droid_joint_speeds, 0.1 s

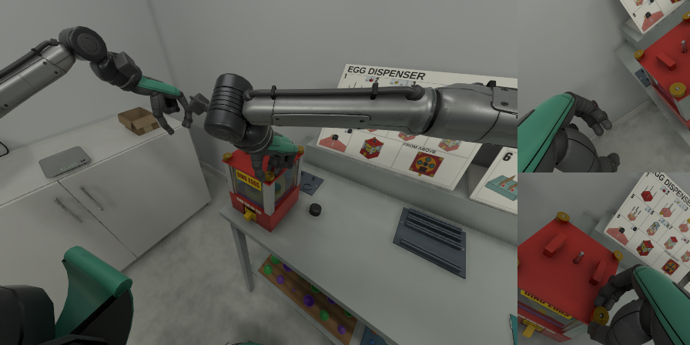R joints 112 -6 -93 89 68 -97 111, 433 167 1025, 3 5 -100, 96 -28 1, 21, tips 17 28 125, 24 63 124, 6 66 125, -10 41 56, -22 41 51. L joints 120 94 -92 105 96 -73 -3, 458 441 1086, 0 -1 -100, -97 25 0, 31, tips 15 -24 125, 24 -70 125, 6 -70 125, -10 -41 66, -22 -39 59. Torso joints 246. Base. Head 25 34. Camera 133 39 1307, 68 35 -65, 42 -91 -5

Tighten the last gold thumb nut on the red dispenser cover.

[-0.15, 0.68, 0.06, 0.63, -0.30, 1.14, -1.70, 0.76, 0.002, -0.014, -0.006, 0.000, 0.000, 0.000, 0.000, 0.000, 0.000, 0.000, 0.000, 0.000, 0.000, 0.000, 0.000, 0.00, 0.00, -0.01, -0.03, 0.02, 0.01, -0.03, 0.68, 0.000, 0.000, 0.000, 0.000, 0.000, 0.000, 0.000, 0.000, 0.000, 0.000, 0.000, 0.000, 0.000, 0.000, 0.000, -0.001, 0.000, 0.000, 0.00, 0.00, 0.00]
